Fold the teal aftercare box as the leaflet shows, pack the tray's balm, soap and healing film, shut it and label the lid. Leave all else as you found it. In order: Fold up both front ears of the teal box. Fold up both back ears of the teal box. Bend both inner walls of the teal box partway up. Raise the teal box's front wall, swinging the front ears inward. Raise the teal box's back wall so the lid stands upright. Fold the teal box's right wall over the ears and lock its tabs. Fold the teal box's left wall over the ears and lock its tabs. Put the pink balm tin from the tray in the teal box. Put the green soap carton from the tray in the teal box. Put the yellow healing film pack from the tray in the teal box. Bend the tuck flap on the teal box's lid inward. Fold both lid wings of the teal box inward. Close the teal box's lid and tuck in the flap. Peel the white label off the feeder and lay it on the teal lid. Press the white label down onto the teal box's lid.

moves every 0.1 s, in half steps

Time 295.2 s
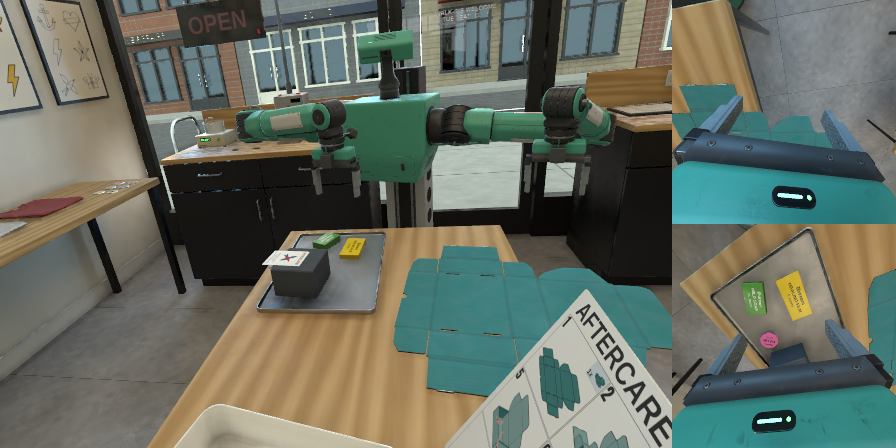C522 R493587512500600500587500451110e428543579 L629592486500600500587500451110e689569550

R499498502 L499498502
R499494502 L499492502
R499482504e503486499 L499482504e499482497
R500466504e503472499 L499466504e499470497
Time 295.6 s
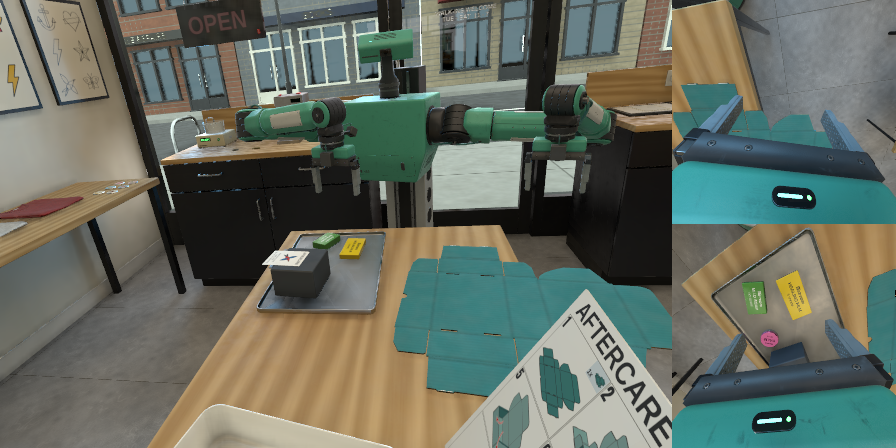C522 R493585512500600500587500451110e428542579 L628590486500600500587500451110e689568549

R500452504e503462497 L499452504e498462495
R499452504e503460497 L501450503e498458495
R499458502e503462497 L501458503e499458497
R499462502e503462497 L499462502e499460497
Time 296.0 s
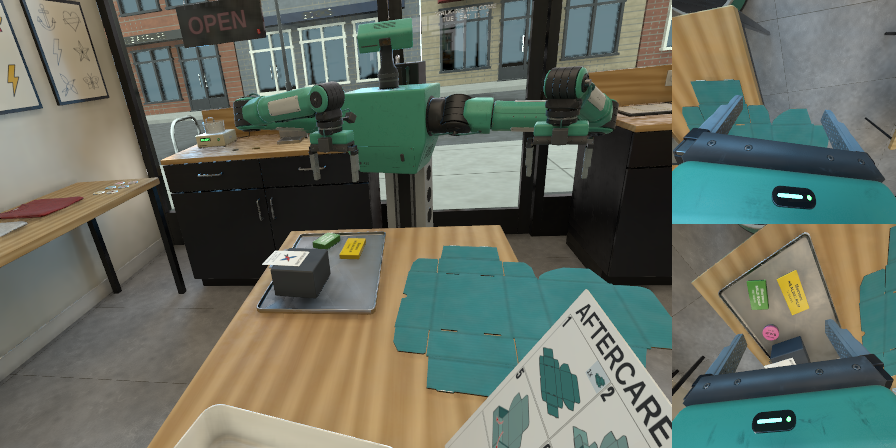C522 R493576512500600500587500451110e428533579 L629581486500600500587500451110e689560549

R499460502e501462496 L499458502e499458497
R499456504e501460498 L499456504e499454497
R499456504e501458498 L499454504e500454500
R499456504e503458499 L499454504e499454497
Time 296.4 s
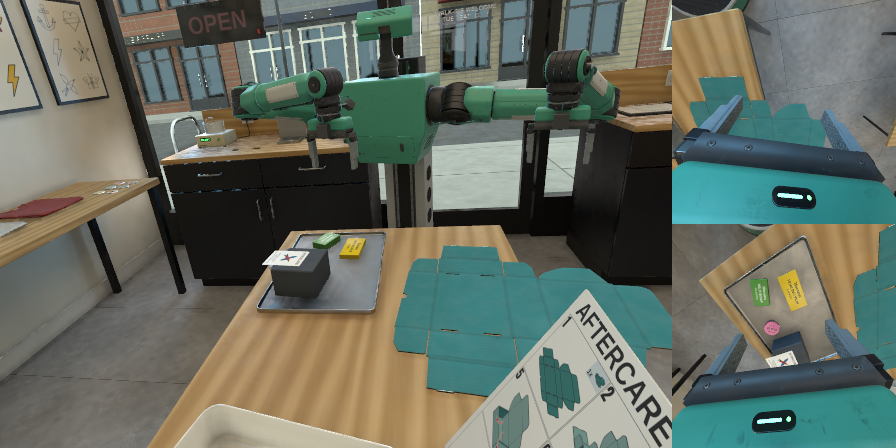C522 R493566512500600500587500451110e428524579 L629571486500600500587500451110e689551549

R499460502e503462497 L501458503e499460497
R499462502e501464496 L500464504e498462499
R501470503e501466496 L499470502e501458503
R500482504 L499482504
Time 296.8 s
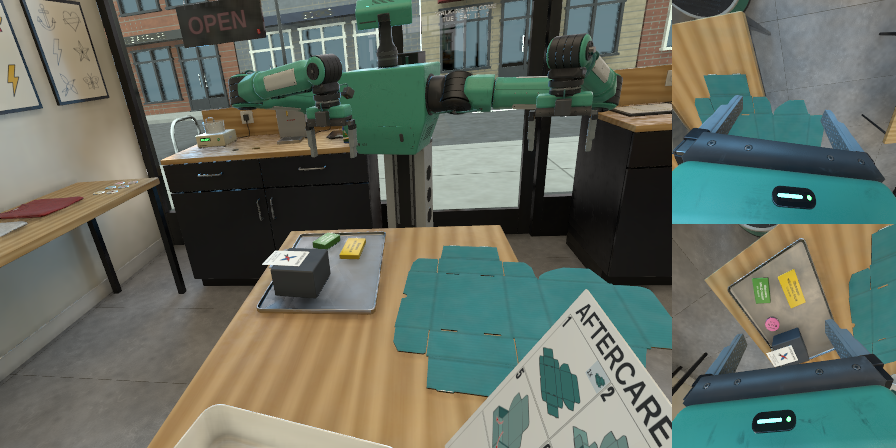C522 R493559512500600500587500451110e428516579 L629564486500600500587500451110e689542550

L499494504
hold
hold
hold
R499498504
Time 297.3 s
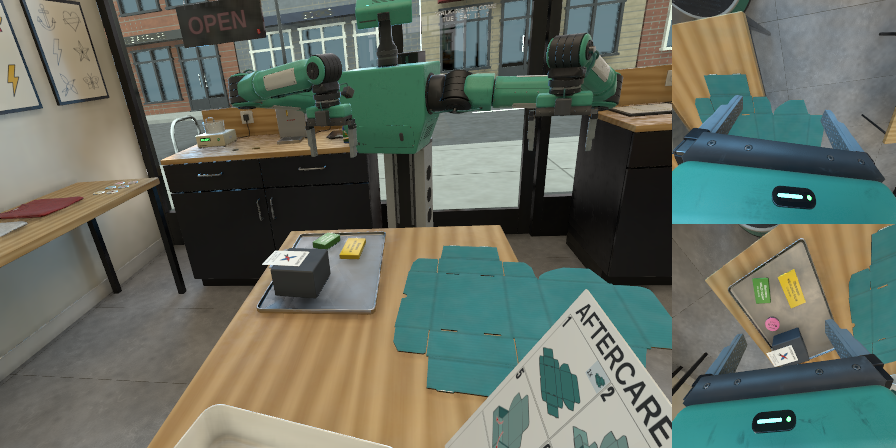C522 R493560512500600500587500451110e428515579 L629564486500600500587500451110e689541550

B500498501
B501494504
B502488507
B503482510
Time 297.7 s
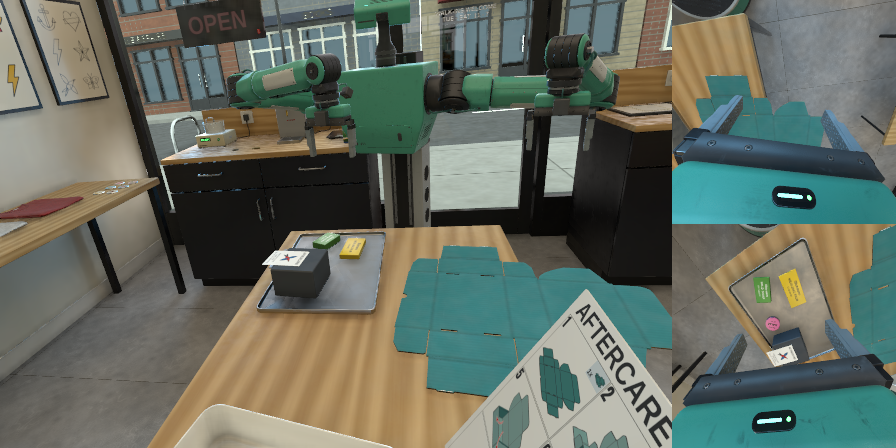C522 R492560513500600500588500452110e426515579 L628565488500600500588500452110e687541552

B504477513
B505472516
B505467519
B506462522
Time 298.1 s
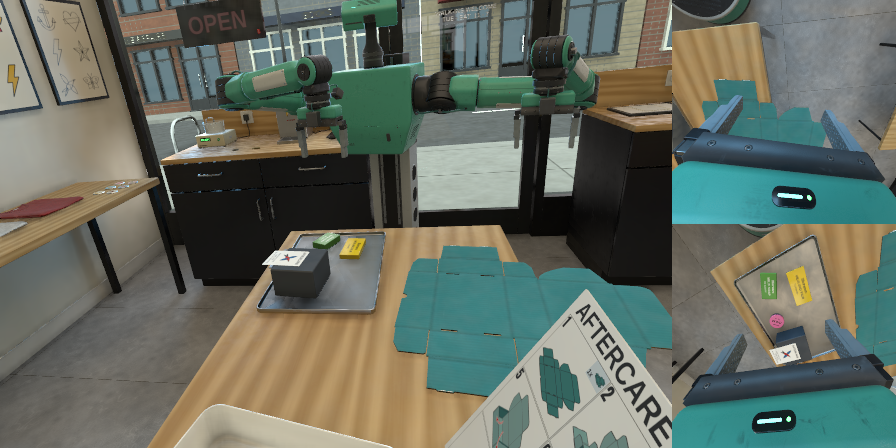C522 R486560514500600500590500457110e418515577 L623564496500600500590500457110e680541562

B507458524
B509453527
B509449529
B510445532
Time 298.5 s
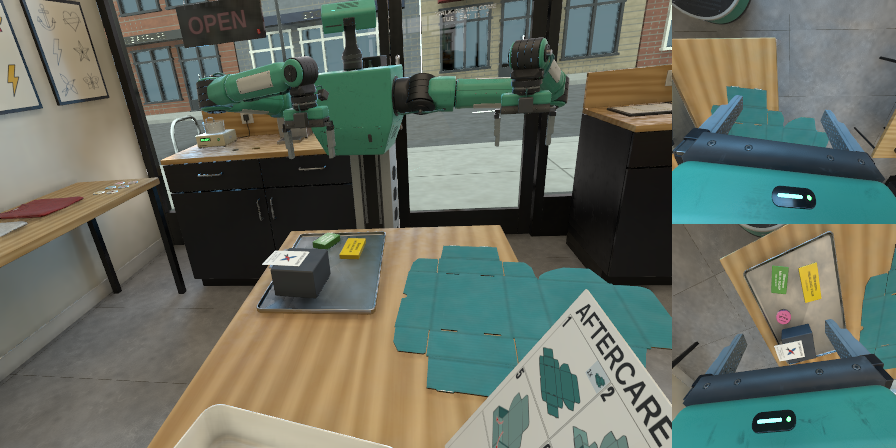C522 R477560515500600500593500464110e404515573 L615564509500600500593500464110e667541578

B510442533
B511438535
B512435537
B513432539
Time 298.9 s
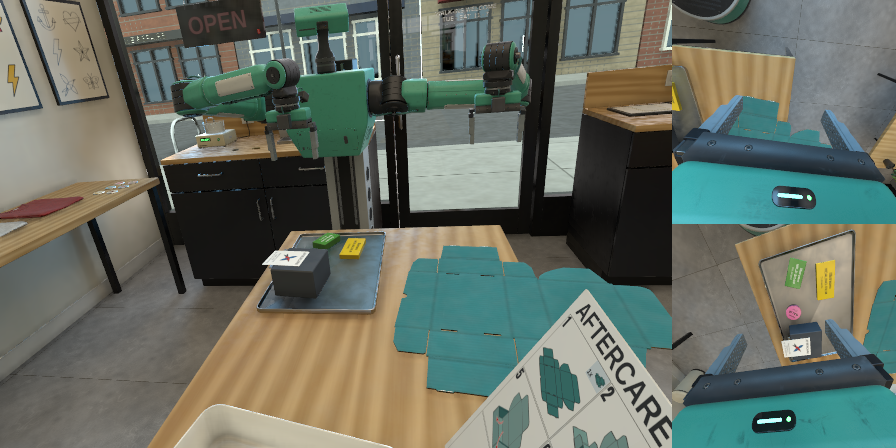C522 R464559516500600500597500475110e387515566 L603564524500600500597500474110e648541599

B513430540
B514429542
B514428542
B514426542
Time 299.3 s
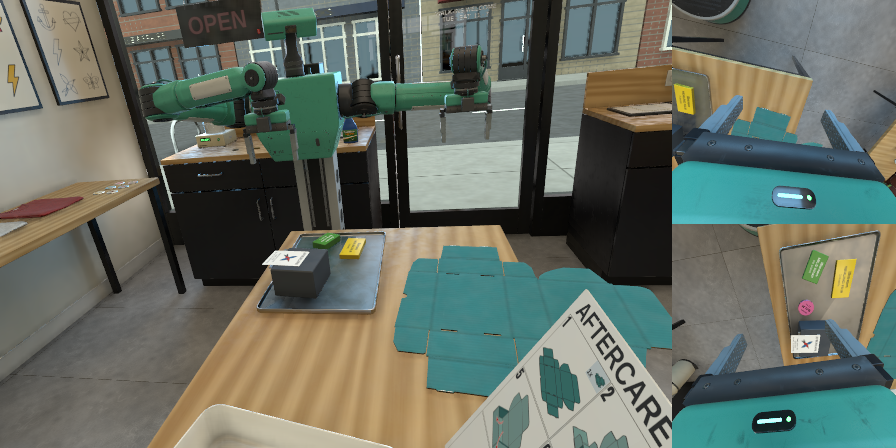C522 R451560515500600500599500487110e368515555 L587564540500600500599500486110e623541619

B514425543
B514425544
B514425543
B514426542
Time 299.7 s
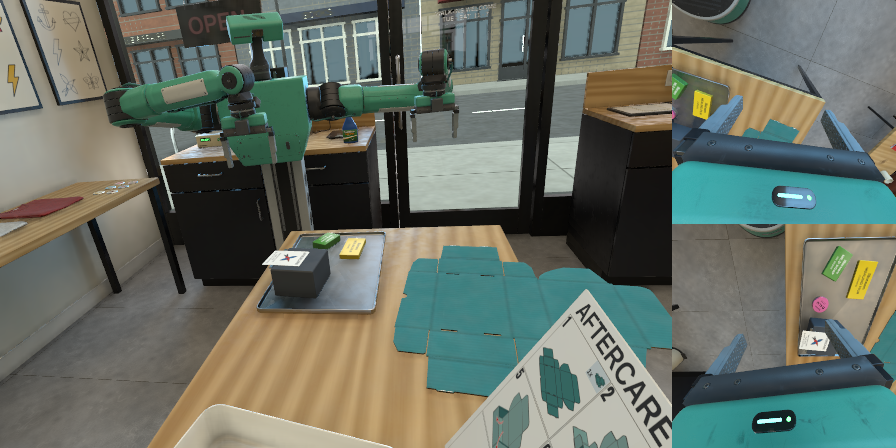C522 R438560513500600500600500498110e349515542 L570564554500600500600500498110e594541638

R499498502 B514428542
B514429542
B514430541
B513432539
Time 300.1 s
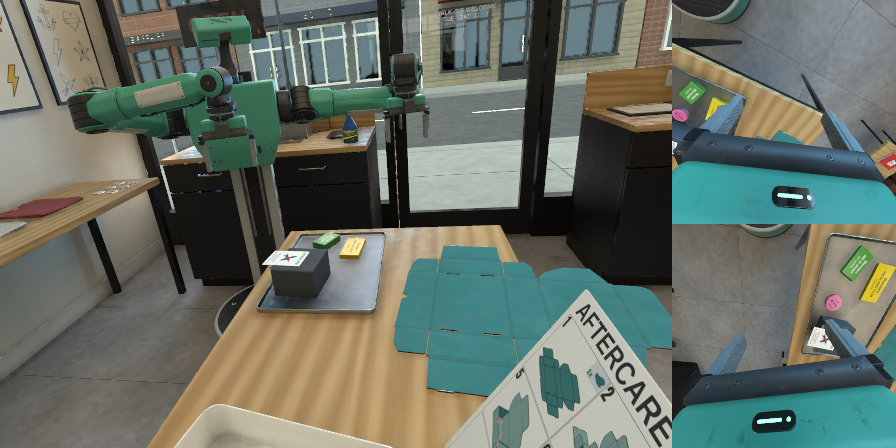C522 R425560509500600500599500510110e333515526 L551564566500600500599500510110e564541652

B512434537
B511437536
B511440535
B510444533
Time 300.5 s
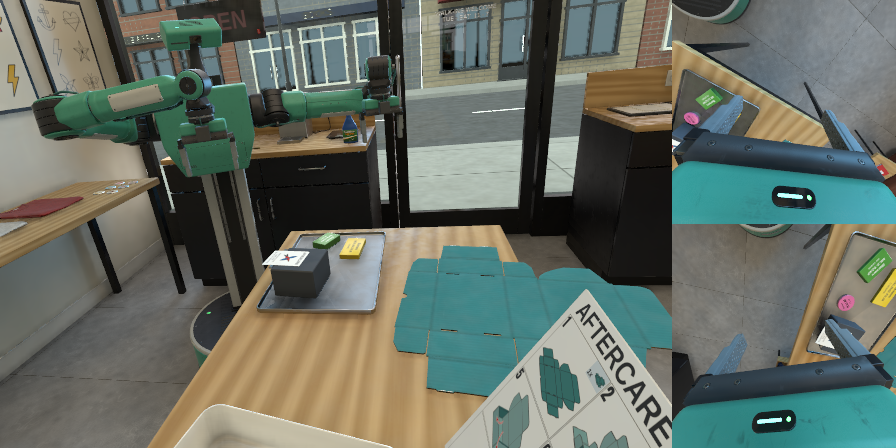C522 R412559504500600500597500522110e321515512 L531564575500600500598500522110e536541662

B509447530
B509452527
B508456525
B507461523
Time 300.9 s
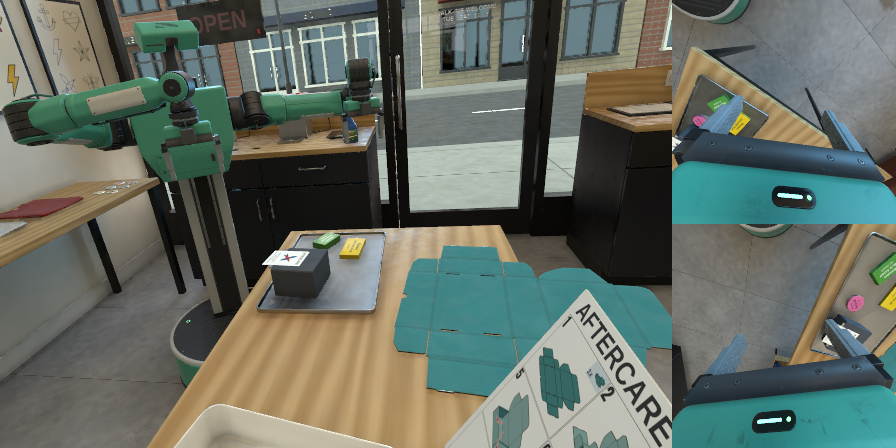C522 R404560499500600500595500530110e312515499 L517564579500600500596500530110e514541667

B506465520
B505471517
B504476514
B503481511
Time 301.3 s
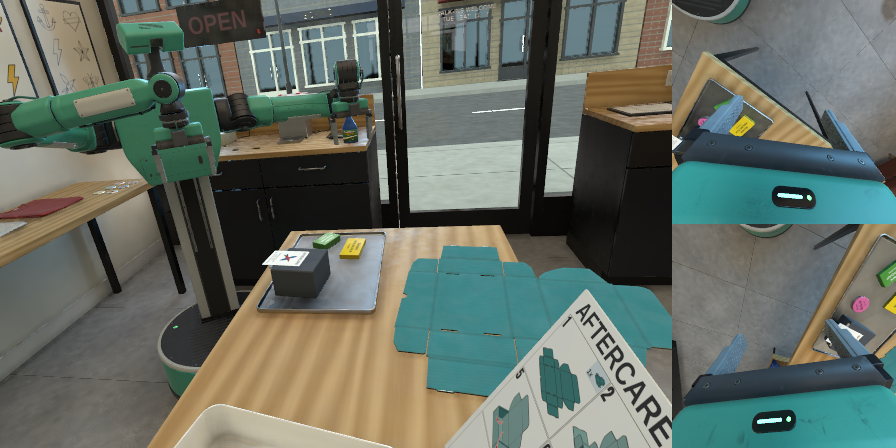C522 R400560496500600500594500535110e307515491 L508564582500600500594500534110e500541669

B502486508
B501491505
B501496503
B504498504
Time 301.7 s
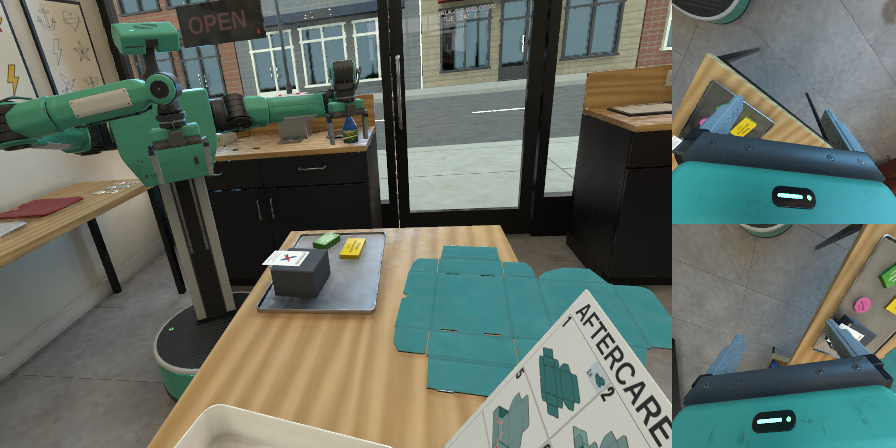C522 R399559495500600500593500536110e306515488 L506564583500600500593500536110e496541670

B509497508
B516494513
B522491519
B528488524
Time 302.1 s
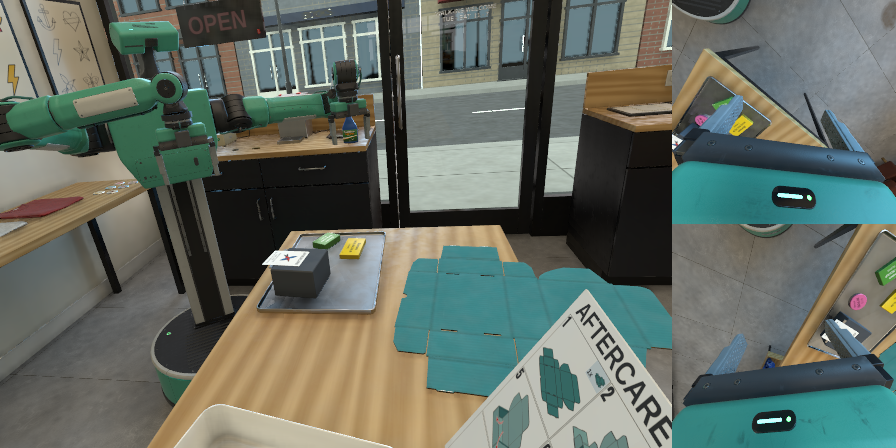C522 R404560490500600500592500540110e311515481 L508564582500600500592500540110e494541669

B534486529
B540484534
B545483539
B549481544
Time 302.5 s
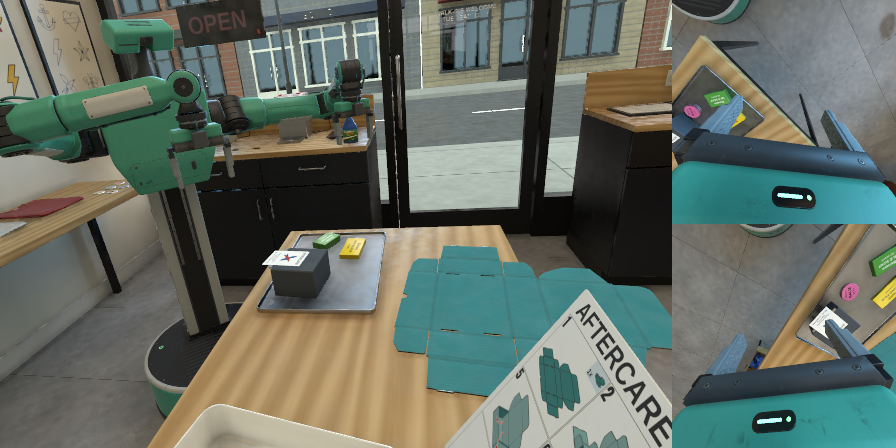C522 R418559479500600500587500549110e325515461 L511564581500600500587500549110e489541666

B553480547
B557478549
B561477552
B563476554
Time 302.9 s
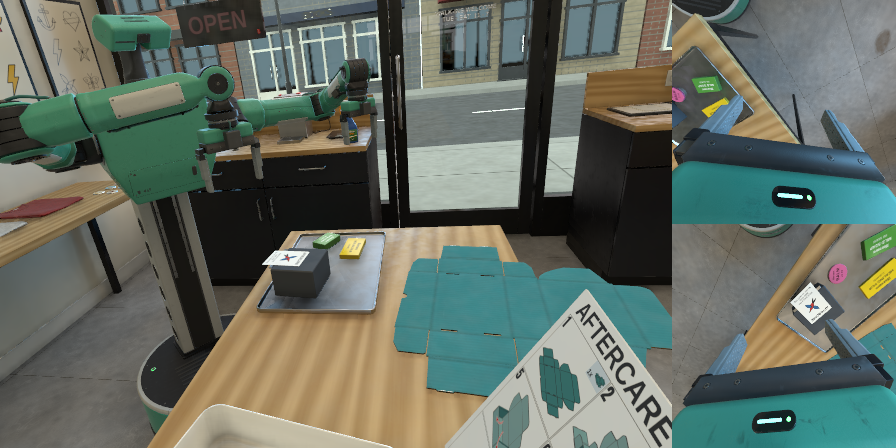C522 R436559467500600500580500560110e349515435 L516564581500600500580500560110e482541662

B565476556
B566476557
B567475558
B567475558
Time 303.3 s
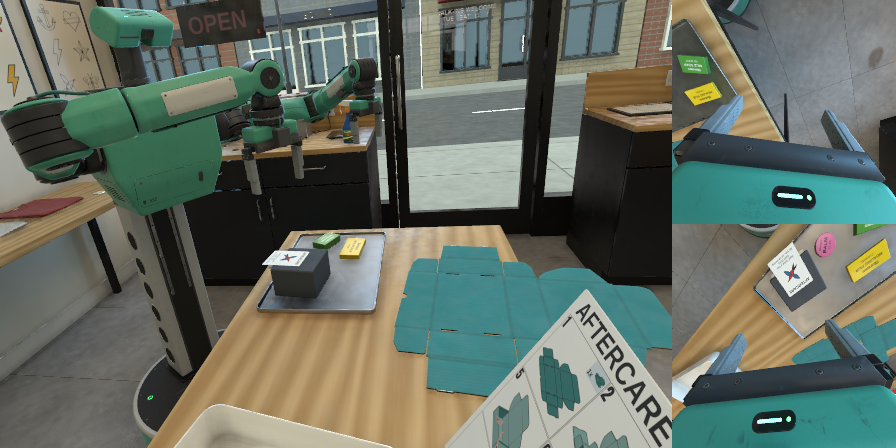C522 R466560455500600500567500574110e382515409 L522564581500600500567500574110e474541655

B565476557
B564476555
B562476554
B560477552
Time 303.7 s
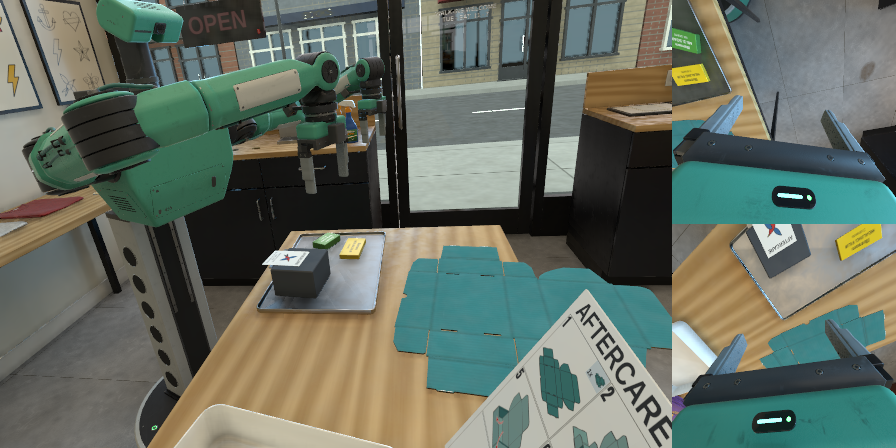C522 R493560449500600500554500584110e418515390 L528564583500600500554500584110e468541648

B557479549
B553480545
B549481542
B543483538
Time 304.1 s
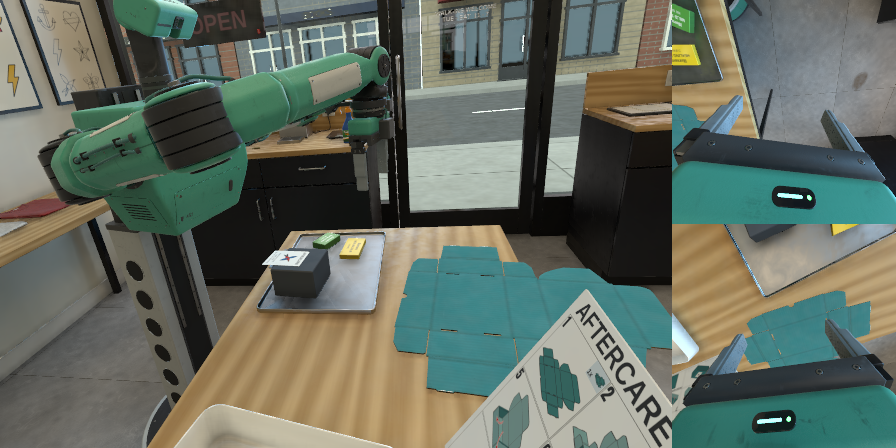C522 R513560447500600500544500590110e450515379 L532564584500600500544500590110e464542641

B538485534
B532487529
B527489524
B521492518
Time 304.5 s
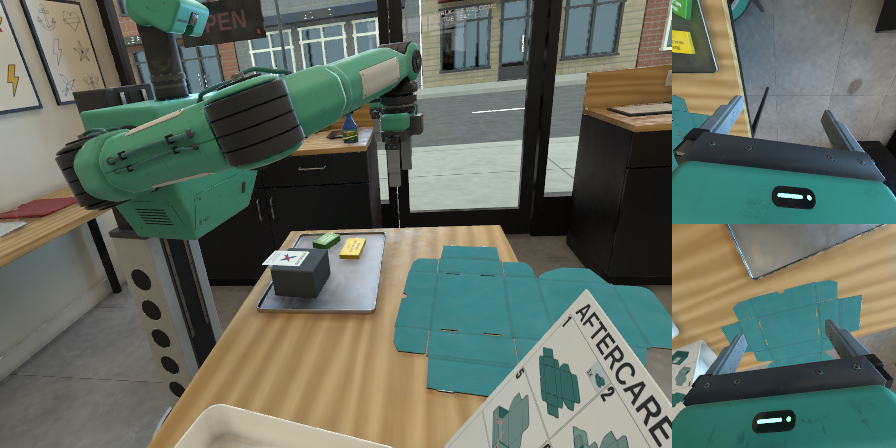C522 R529560448500600500535500594110e471515374 L534564586500600500535500594110e462542636

B515494512
B508496507
hold
hold
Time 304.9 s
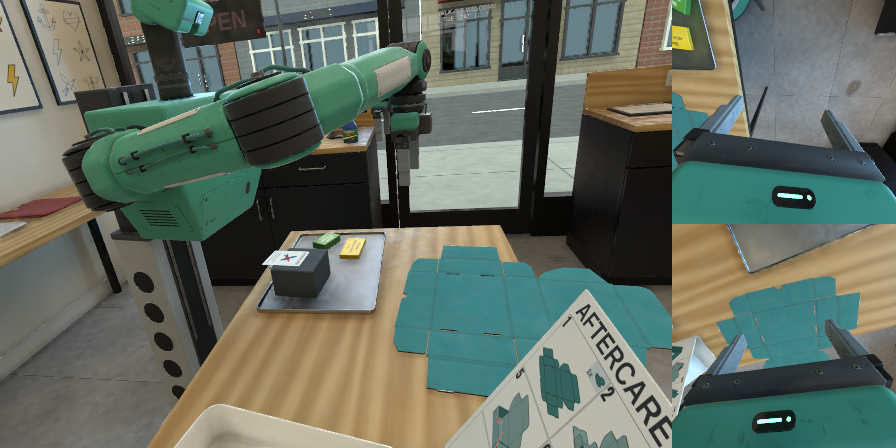C522 R532560448500600500533500594110e477515372 L535564586500600500534500594110e461542635

hold
hold
hold
hold
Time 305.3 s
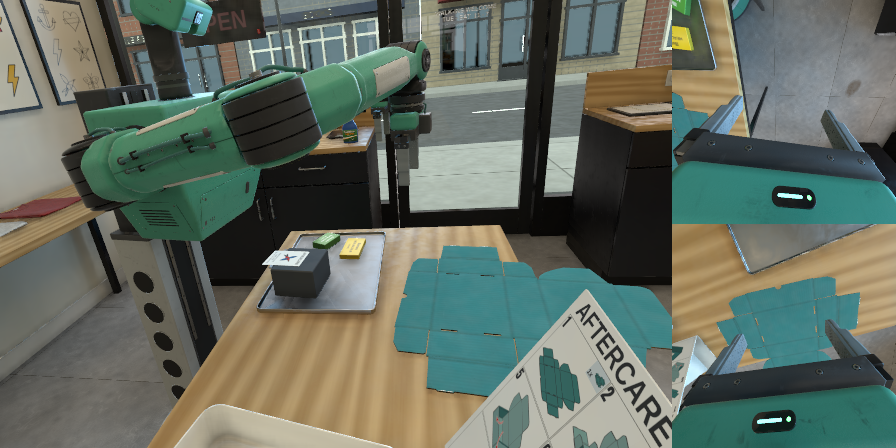C522 R532560448500600500533500594110e477515372 L535564586500600500534500594110e462541635

hold
hold
hold
R497500503504502501500
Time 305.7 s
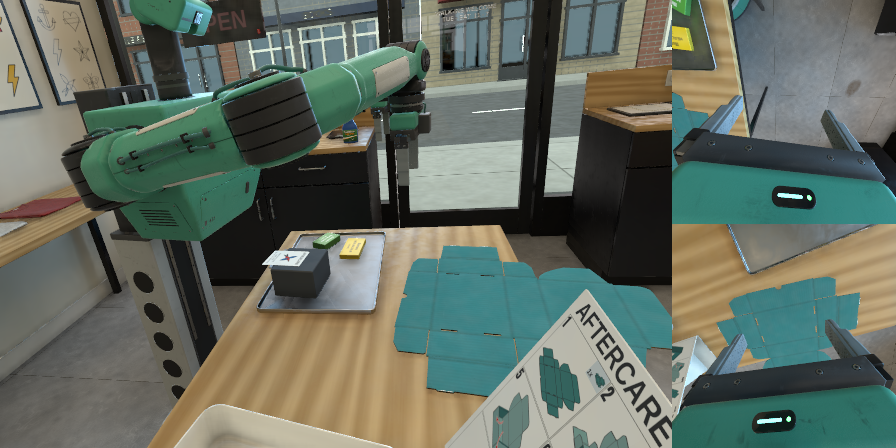C522 R532560448500600500533500594110e477515372 L535564586500600500534500594110e462541635

R494502510508506501500
R488504519514510503500e499502497
R485504528521514506500e498502495
R484502537527518508500e497506492
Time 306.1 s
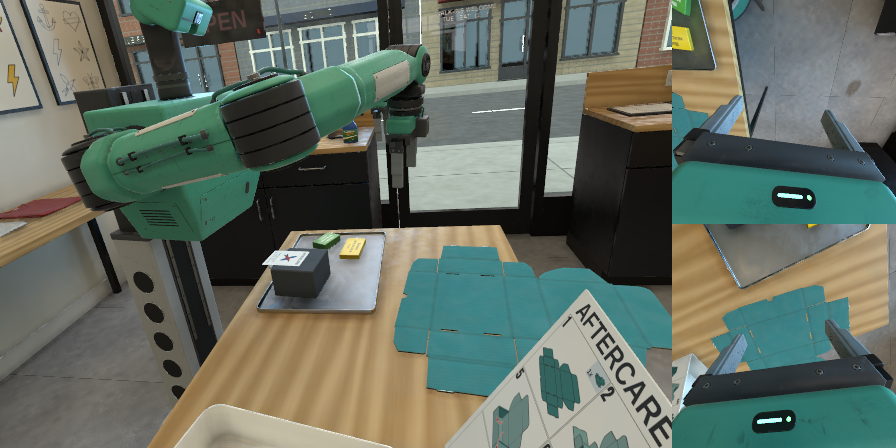C522 R530561453497599513542490590110e476516371 L535564586500600500534500594110e462541635

R480500546532524512500e495510490
R477496553538530517500e494512487
R477488560543536521500e493512484
R476478563548542527500e492516482
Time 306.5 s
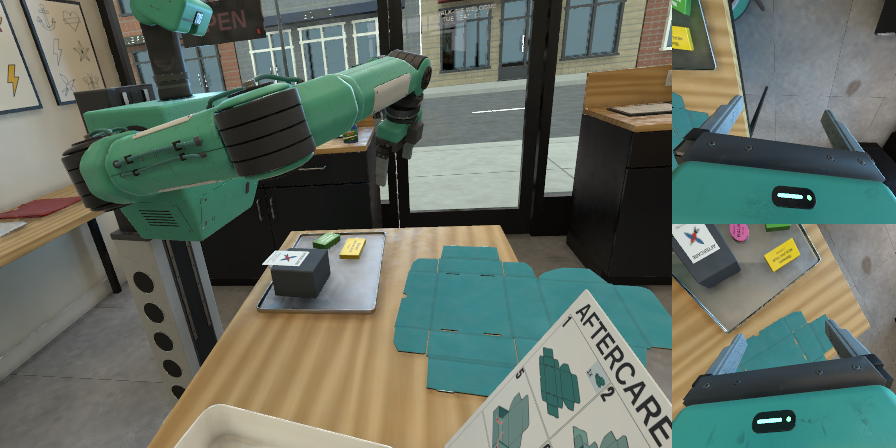C522 R525559465490591541564474573110e475518368 L535564586500600500534500594110e462541635

R479468567552548533500e491520479
R484456564555552541500e489518479
R492442559558558550500e486520475
R503432553559562559500e486522475
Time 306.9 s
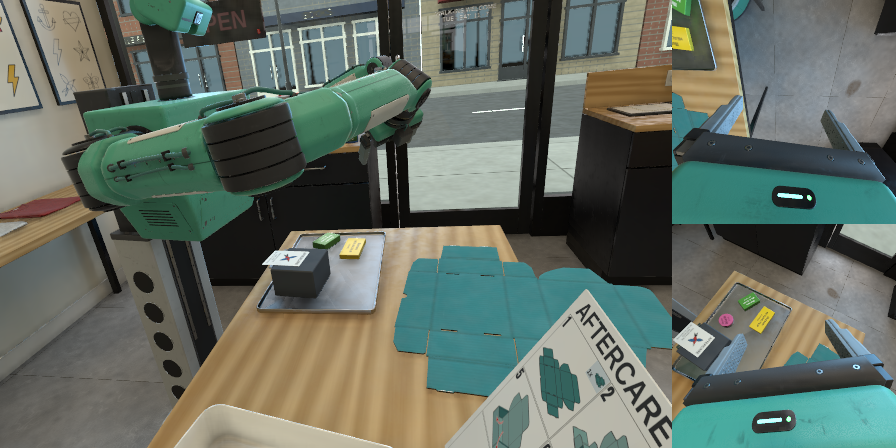C522 R523549478489563577593479530110e472521363 L535564586500600500534500594110e462541635

R516426541560564568500e486526475
R533422526561568575500e484526475
R550422504564570585500e479524471
R565430482565570592500e477524470
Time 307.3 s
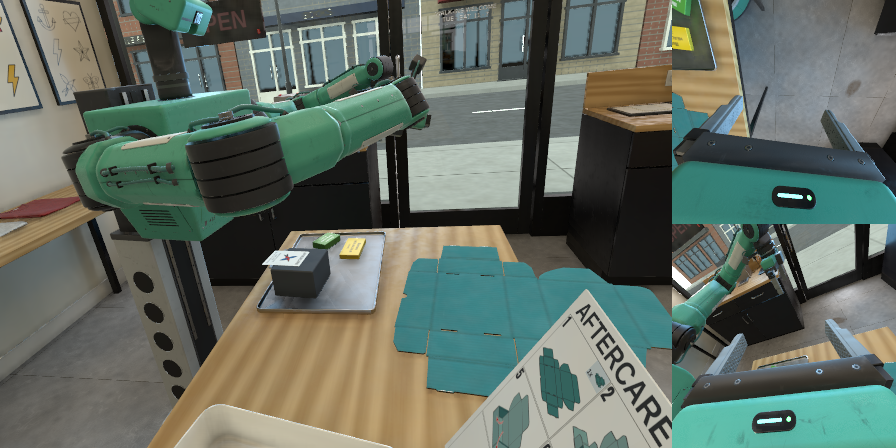C522 R532534482509522597592534484110e468524357 L535564586500600500534500594110e462541635

R580446460565568598500e478524472
R590468440566568602500
R593494420567568605500
R587522403566568607500
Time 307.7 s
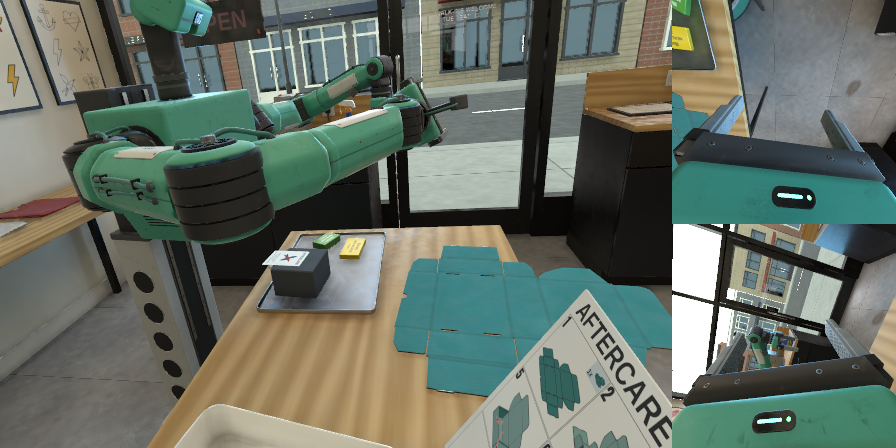C522 R551529469550499586529594484110e463529351 L535564586500600500534500594110e462542635

R577552390566568607500
R562582383566570607500
R540608380562570605500
R515626384559570604500
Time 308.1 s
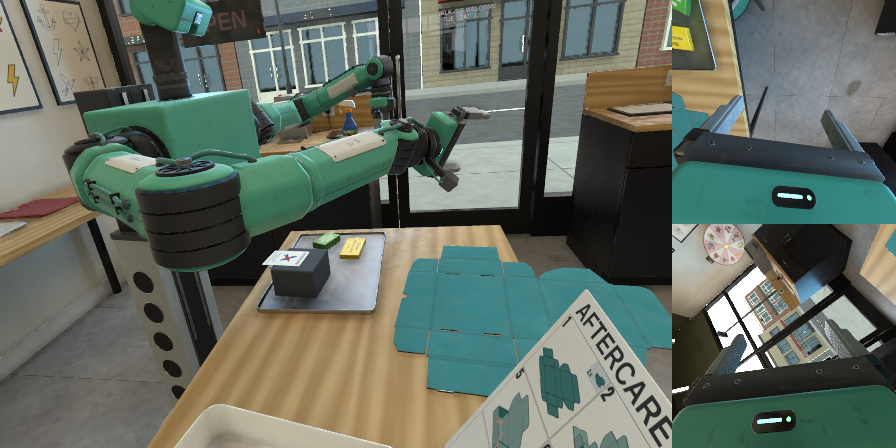C522 R563545447579516559462589527110e457533345 L535564586500600500534500594110e462542635

R489632391554570598500
R467630397549572594500
R451620406543572589500e485502488
R440606417537570583500e490492492
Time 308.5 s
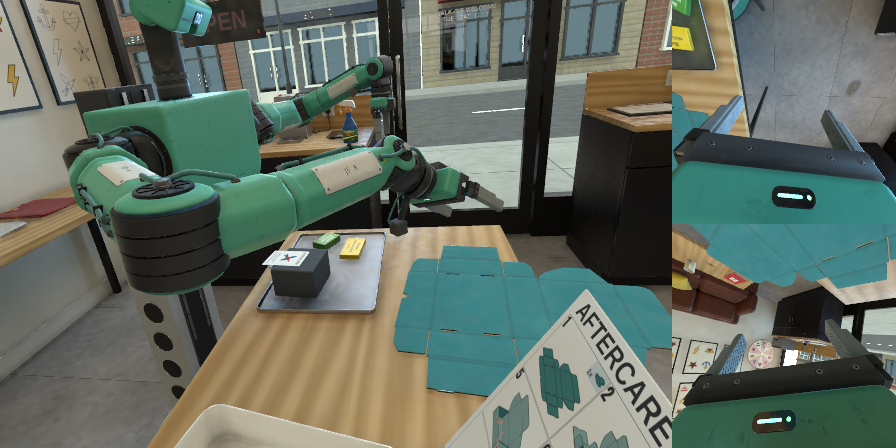C522 R556576423574561527449527582110e452537341 L535564586500600500534500594110e462542635

R430586430529566575500
R422570440524564571500
R418554451520560565500
R417540459514552559500
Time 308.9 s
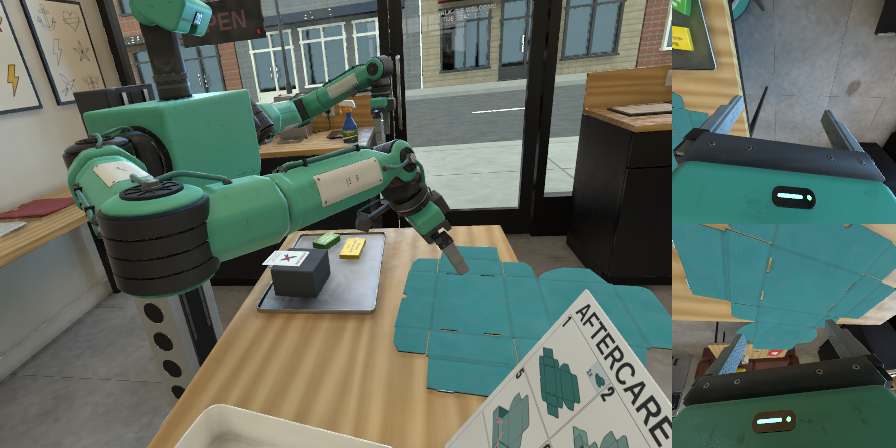C522 R540590412544589512487493599110e450537340 L535564586500600500534500594110e462542635

R420530469510546553500
R426520476505540547500
R433512480504534540500
R442504484502528533500
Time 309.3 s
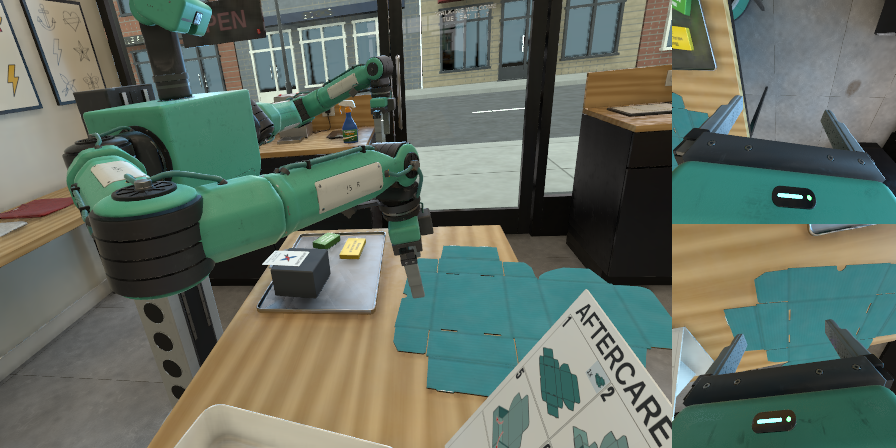C522 R526595407518598508515489598110e448536339 L535564586500600500534500594110e462542635

R453500488500522528500
R465498491500516522500
R476500495501510513500
R486498497500506506500
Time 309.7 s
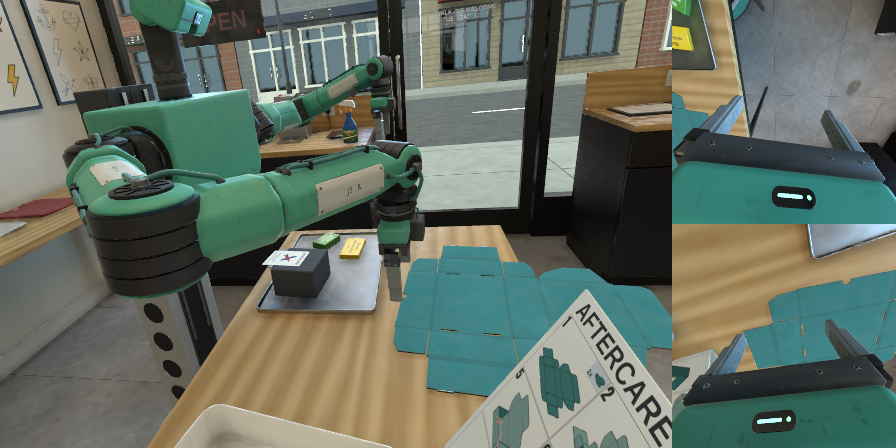C522 R519595405503600507530493595110e448536338 L535564586500600500534500594110e462542635

hold
hold
hold
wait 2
R495498496
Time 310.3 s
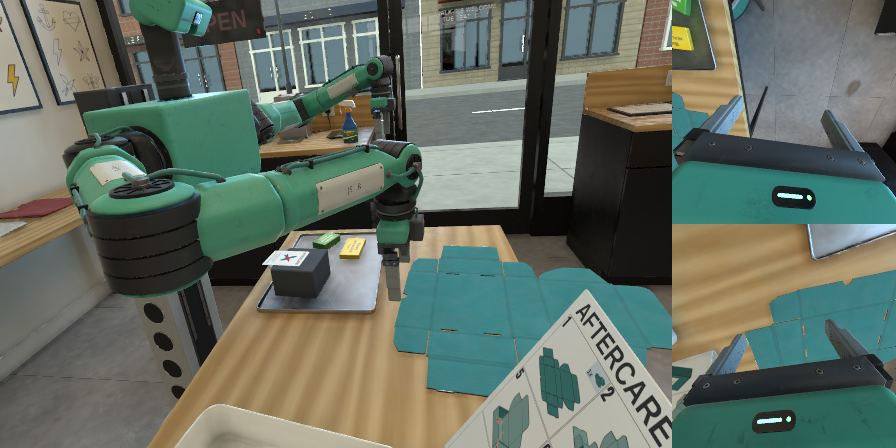C522 R518595405502600506530493595110e448536339 L535564586500600500534500594110e462542635

hold
hold
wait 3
L498500499500498500500
L496504500
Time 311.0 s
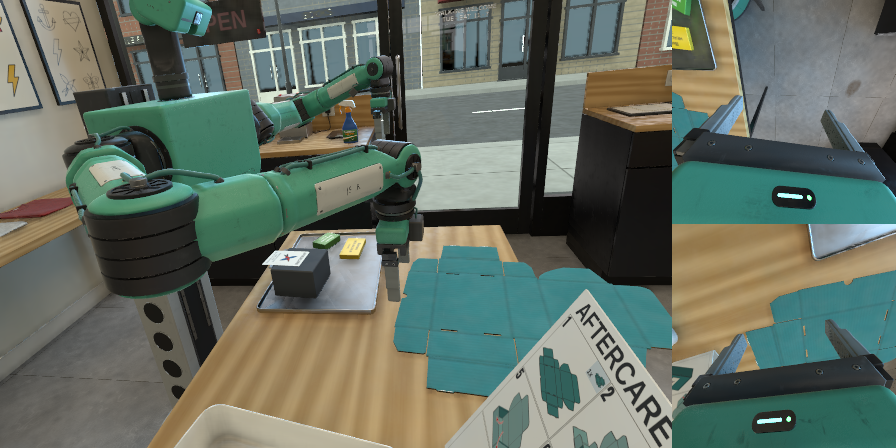C522 R518595405502600506530493595110e448536338 L535564586500600500533500594110e462542635

L496506500497496501500
L496508500497494501500
L497510503497494501500e498510499
L497514503496494500500e496516500
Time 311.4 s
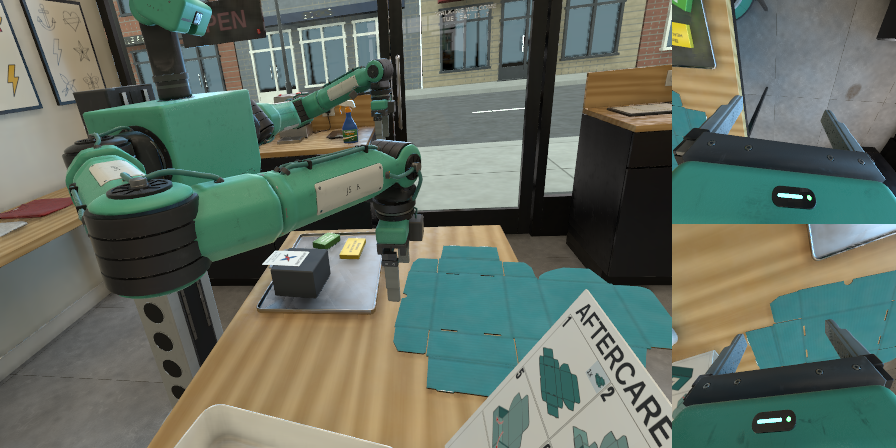C522 R518595405502600506530493595110e448535338 L535566587499600498530502595110e461543635

Re506494500 L496516500496492500500e496516500
L494520500495492502500e499520497
L496520499495492502500e499520497
L497526497495490502500e499522497
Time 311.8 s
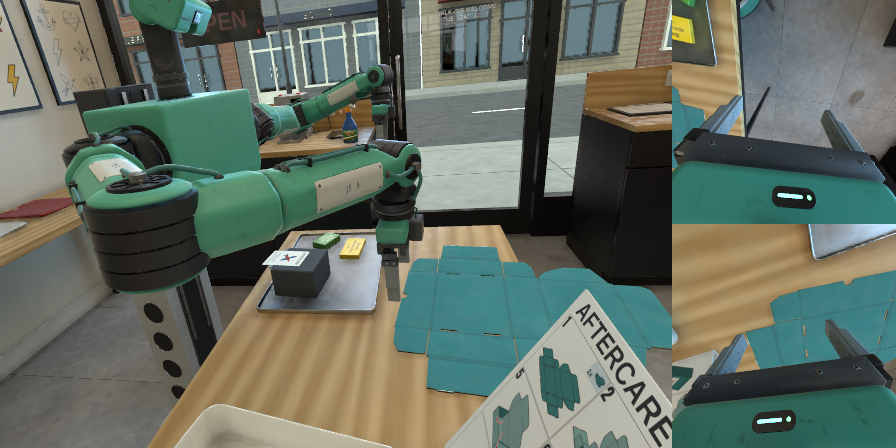C522 R518595405502600506530493595110e448534338 L534571587498600494525506597110e459548635

L497528492493488502500e500526496
L498530489490490503500e500528496
L499532485490490503500e502526494
L499536480492490505500e505532493
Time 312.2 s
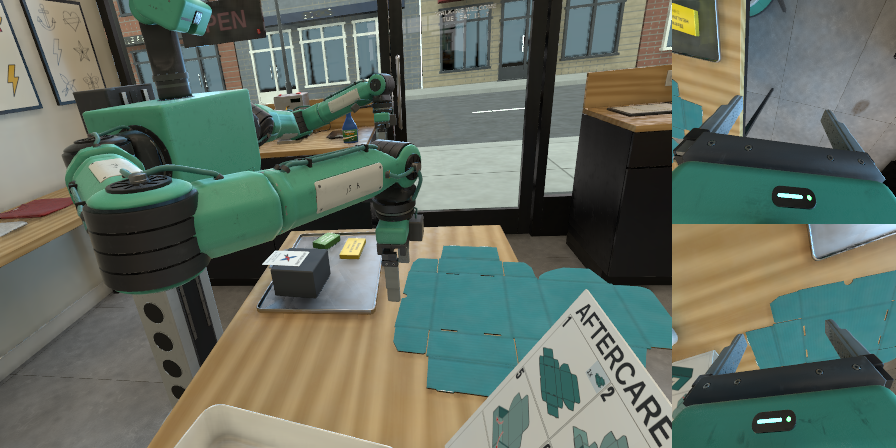C522 R518595405502600506530493595110e448534338 L535578585496599488516513598110e459554634

L501536475492490505500e507532492
L501538468490492505500e511538487
L504540463490492505500e511538487
L504538456488494504500e517540483
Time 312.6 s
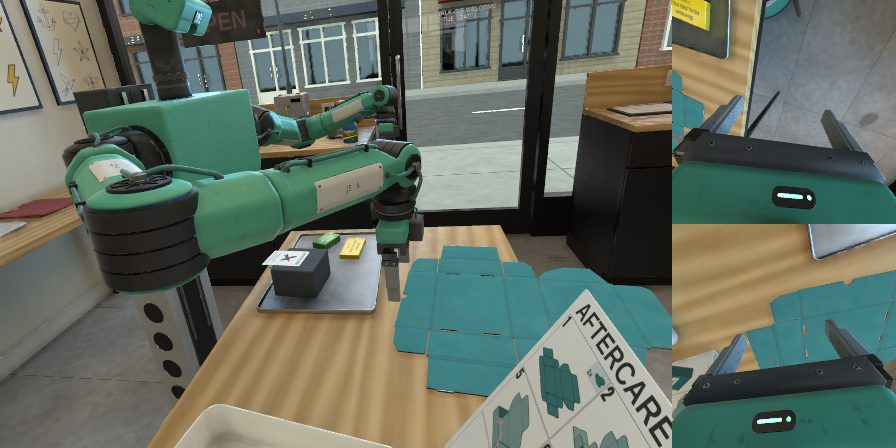C522 R518595405502600506530493595110e448534338 L536587579493598481509520598110e461562631

L507538449490494505500e522540481
L508536441489496506500e528540477
L508532435490498505500e532538474
L508530428490498505500e535538471
